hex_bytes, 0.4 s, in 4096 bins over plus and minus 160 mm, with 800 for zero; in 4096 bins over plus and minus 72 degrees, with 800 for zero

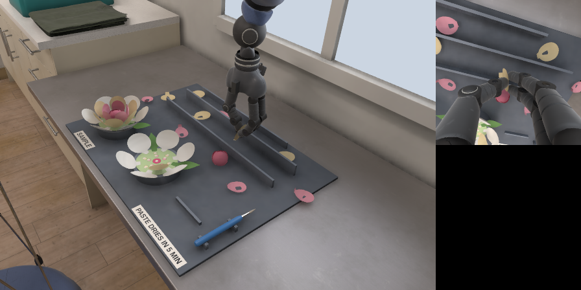R 83 539 812, 1 100 0, 76 -1 -65, 0, tips 0 -11 176, 15 8 178, -15 9 178. Base. Camera 634, 2 60 80, 100 -3 0

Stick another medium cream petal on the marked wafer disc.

52272A64589A7CF72DFFF800800800800800800800800800800800800
